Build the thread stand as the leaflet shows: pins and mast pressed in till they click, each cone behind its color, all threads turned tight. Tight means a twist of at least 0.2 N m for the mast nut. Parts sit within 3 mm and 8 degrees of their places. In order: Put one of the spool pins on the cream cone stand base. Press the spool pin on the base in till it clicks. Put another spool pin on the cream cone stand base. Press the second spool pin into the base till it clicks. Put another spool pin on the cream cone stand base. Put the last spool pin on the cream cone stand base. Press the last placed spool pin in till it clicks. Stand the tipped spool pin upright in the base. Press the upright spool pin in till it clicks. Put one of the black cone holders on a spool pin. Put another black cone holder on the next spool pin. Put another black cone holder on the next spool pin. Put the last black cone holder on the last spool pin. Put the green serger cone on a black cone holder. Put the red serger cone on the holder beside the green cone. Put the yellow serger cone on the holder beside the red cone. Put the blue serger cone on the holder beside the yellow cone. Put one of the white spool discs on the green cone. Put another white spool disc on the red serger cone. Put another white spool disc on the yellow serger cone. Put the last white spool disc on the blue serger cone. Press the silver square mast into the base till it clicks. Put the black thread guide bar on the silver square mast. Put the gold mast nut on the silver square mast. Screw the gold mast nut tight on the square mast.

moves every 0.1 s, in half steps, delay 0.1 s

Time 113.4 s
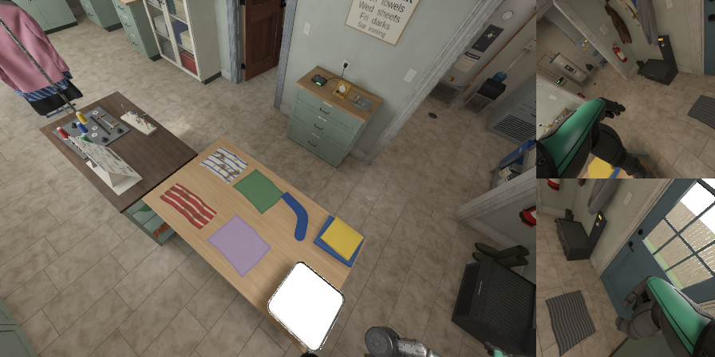C557 R775767112500600500600500493009t515529624i515564626m506544574r490540566l479539560e728749037 L698715226501600500414501449096t515512623i521394624m504394625r487393622l472396602e623726241

B535502542
B534502540
B532502538
B531501536
B528501534
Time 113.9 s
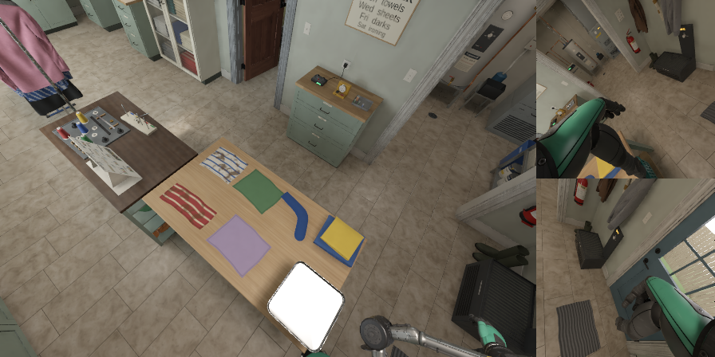C557 R791766147500600500600500509009t515529624i515564626m506544574r490540566l479539560e754749062 L696715246501600500423501436096t515512623i521394624m504394625r487393622l472396602e619726249

B526501531
B524502529
B523501526
B520501524
B518501521
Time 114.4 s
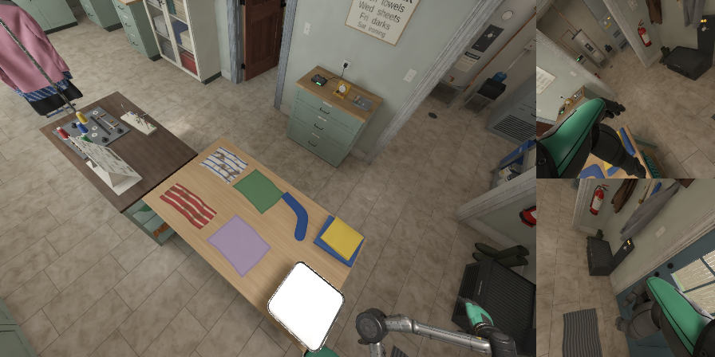C557 R798766170500600500598500520009t515529624i515564626m506544574r490540566l479539560e771749084 L693715259501600500431501428096t515512623i521394624m504394625r487393622l472396602e617726254

B515501518
B513500515
B510500513
B508500510
B506500507
